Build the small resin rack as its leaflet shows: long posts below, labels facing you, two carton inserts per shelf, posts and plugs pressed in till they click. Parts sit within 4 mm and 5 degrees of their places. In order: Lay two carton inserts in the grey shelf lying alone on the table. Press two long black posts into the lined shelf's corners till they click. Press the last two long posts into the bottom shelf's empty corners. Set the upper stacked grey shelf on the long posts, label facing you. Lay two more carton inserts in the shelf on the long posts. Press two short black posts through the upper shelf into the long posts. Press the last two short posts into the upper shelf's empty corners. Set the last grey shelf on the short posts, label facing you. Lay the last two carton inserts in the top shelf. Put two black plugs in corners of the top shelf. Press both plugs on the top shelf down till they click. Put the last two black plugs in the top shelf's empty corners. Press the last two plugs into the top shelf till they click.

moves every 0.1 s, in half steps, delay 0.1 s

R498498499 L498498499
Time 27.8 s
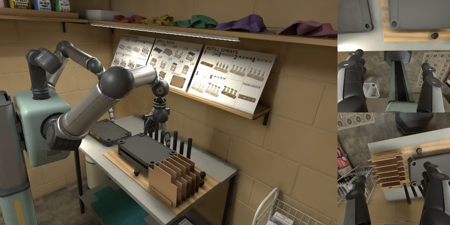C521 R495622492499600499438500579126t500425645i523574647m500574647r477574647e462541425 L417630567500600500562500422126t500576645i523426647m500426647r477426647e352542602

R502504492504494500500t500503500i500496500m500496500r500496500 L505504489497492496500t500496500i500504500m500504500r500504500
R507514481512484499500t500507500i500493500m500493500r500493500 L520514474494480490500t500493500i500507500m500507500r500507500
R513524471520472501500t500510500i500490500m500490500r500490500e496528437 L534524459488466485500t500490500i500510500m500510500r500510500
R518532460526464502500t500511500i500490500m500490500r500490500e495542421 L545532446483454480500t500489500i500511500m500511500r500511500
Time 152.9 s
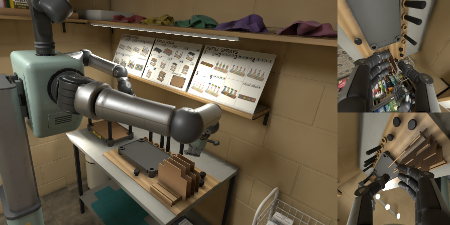C521 R536640499479581554491554416018t500481645i523517646m500517646r477517646e514561397 L477630552552585496575457550018t500519644i523484647m500483646r477483646e380552598

R497512483503510508500t500501500m500499500r500499500 L504516488492496494500t500499500r500501500
R498528463506522519500t500502499r500500501 L514538471485492490500t500498500i500501500
R499540448508532529500t500505499i500498500m500498500r500498500 L521556459479488485500t500495498i500503499m500502499r500502499
R500546442510536534500t500501500i500501500m500501500r500501500 L528564454474486480500t500500501i500501500m500499500r500499500
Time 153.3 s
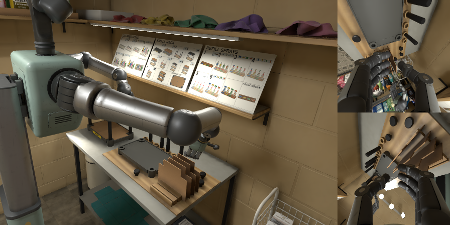C521 R536643496478579558481554418017t500482645i523517646m500516646r477517646e512563393 L478634550555583493572457555017t500518644i523484647m500483646r477483646e380557598

R499552439511538537500t500503499i500499500m500499500r500498499 L529570452470486480500t500497499i500502499m500501500r500502500
R497552440510538538500t500498500m500501500r500499500 L530570450470488480500t500502501i500499500m500499501r500500501
R496552442509536540500r500499500 L531570446470488480500m500500501e501584476
R498548447508532538500t500498501 L532566445470488480500e506580470
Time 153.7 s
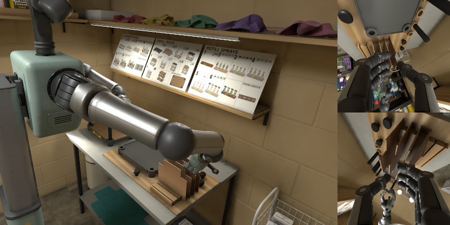C521 R536654483476568569444549433014t500484644i523517646m500516646r477516646e506568383 L486649539567572482560462570015t500516644i523486646m500484646r477484646e378575596

R497550445508530538500 L533568443469488482500
R495546448509528536500 L534562446471488483500
R495538457507524530500m500499500 L528552454476490486500
R495526470504516522500 L519536467484494487500
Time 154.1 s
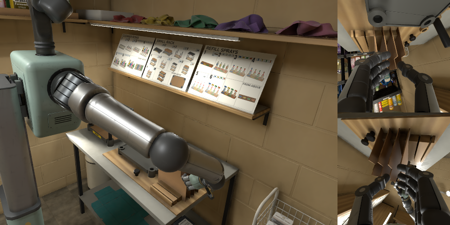C521 R536665472475556579419533451017t500482645i523516646m500517646r477516646e502573378 L494663527577559474549473583016t500518645i523485646m500484647r477484647e380592588

R496512487503508513500 L508518484
hold
R497498501 L497500501498500499500
hold
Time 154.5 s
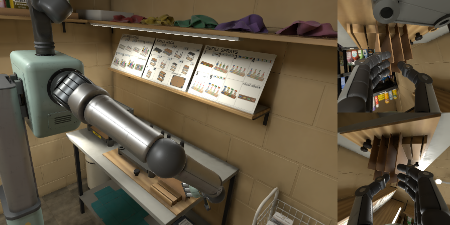C521 R535668468475552582412524458016t500482645i523516646m500516646r477516646e501575378 L497668523580553472546476586016t500518645i523485646m500484647r477484647e381599583

hold
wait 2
R497498501
R498498504
hold
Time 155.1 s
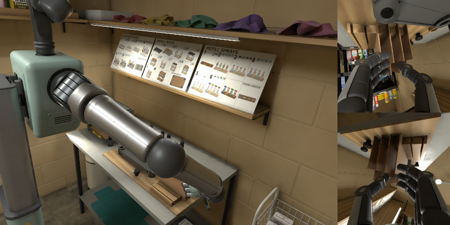C521 R535669468476552582412524458016t500482645i523516646m500516646r477516646e501575378 L497668522580552471546477586016t500518645i523485646m500484647r477484647e381599583

hold
hold
R495506511
R491514522
R486518529 L497498501
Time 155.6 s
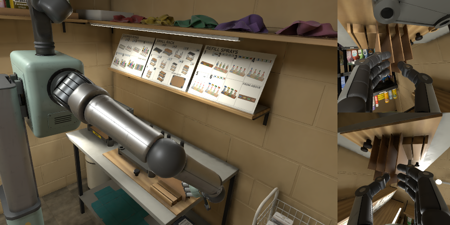C521 R535669469476552582412524458016t500482645i523516646m500516646r477516646e501576378 L497668522580552471546477586016t500518645i523485646m500484647r477484647e381599583

R483520529498500499500
R481518524
R478516520
R480514517
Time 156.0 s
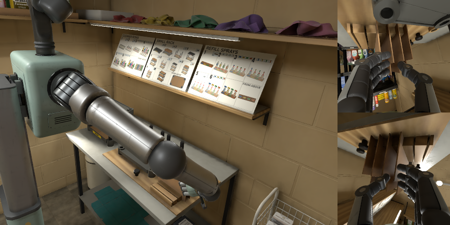C521 R533674475475552582412524458016t500482645i523516646m500516646r477516646e502580382 L497668523580552471546477586016t500518645i523485646m500484647r477484647e381599583

R480514517
R488508510
hold
hold
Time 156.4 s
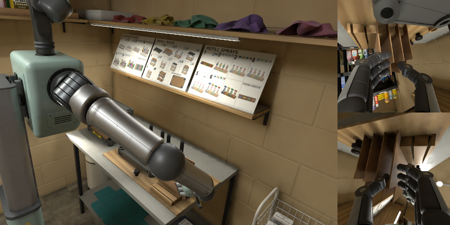C521 R529677478475552582412524458016t500482645i523516646m500516646r477516646e502582383 L497668523580552471546477586016t500518645i523485646m500484647r477484647e381599583

hold
Rt500504500i500498500m500497500r500497500
Rt500505500i500496500m500496500r500496500
Rt500505500m500496500r500496500
Rt500505500i500496500m500496500r500496500
Rt500505500i500496500m500496500r500496500
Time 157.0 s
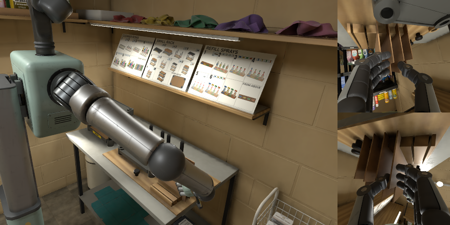C521 R530677478476553582412524458009t500486645i523514646m500513646r477513646e502582383 L497668523580552471546477586016t500518645i523485646m500484647r477484647e381599583

Rt500505500m500496500r500496500
Rt500505500i500496500m500495500r500495500
Rt500500499i500496501m500501500r500499500
Rt500500499i500496500m500501499r500500499
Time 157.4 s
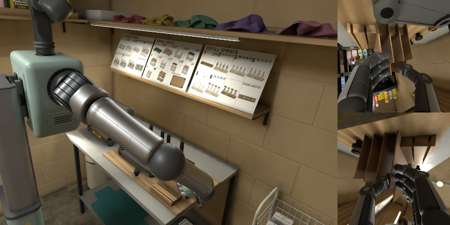C521 R530677478476553582412524458002t500489646i523510646m500509647r477509647e502582383 L497668522580552471546477586016t500518645i523485646m500484647r477484647e381599583

Rt500508497i500498499m500496499r500497499
Rt500515494i500497498m500493498r500494498
Rt500519492i500494497m500490497r500491497
R497486501500498500500i500493496r500491496
